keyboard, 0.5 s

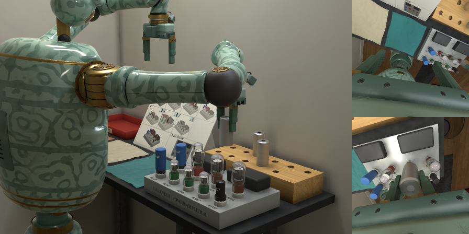R 151 377 1421, 2 100 1, 62 0 -78, 39. L -59 210 1705, 1 100 0, 73 0 -69, 110. Base. Camera 624, 0 24 97, 100 0 0

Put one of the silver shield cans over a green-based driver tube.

R> a85 f9 s13 x8
